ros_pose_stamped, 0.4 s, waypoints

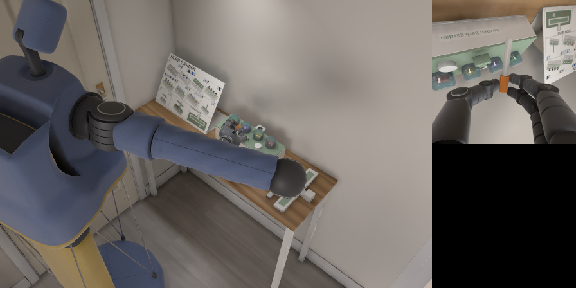R 670 -412 191, 90 14 -40, 5 90 43, 13, tips 0 -19 176, 15 18 178, -15 16 178. Base. Camera -536 -935 1441, 61 32 -72, 47 -88 0
pose: {position: {x: 0.6700, y: -0.4121, z: 0.1910}, orientation: {x: 0.136, y: 0.826, z: 0.172, w: 0.519}}
gripper: {position: 0.0135}
thumb: {thumb_x: 0.0000, thumb_y: -0.0190, thumb_z: 0.1757}
index: {index_x: 0.0152, index_y: 0.0179, index_z: 0.1776}
middle: {middle_x: -0.0152, middle_y: 0.0161, middle_z: 0.1778}
base: {forward: 0.0000, left: 0.0000, turn_left: 0.000}

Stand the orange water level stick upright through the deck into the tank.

pose: {position: {x: 0.7084, y: -0.3705, z: 0.2050}, orientation: {x: 0.112, y: 0.754, z: 0.027, w: 0.646}}
gripper: {position: 0.0003}
thumb: {thumb_x: 0.0000, thumb_y: -0.0107, thumb_z: 0.1726}
index: {index_x: 0.0152, index_y: 0.0117, index_z: 0.1753}
middle: {middle_x: -0.0152, middle_y: 0.0088, middle_z: 0.1752}
base: {forward: 0.0000, left: -0.0001, turn_left: 0.000}
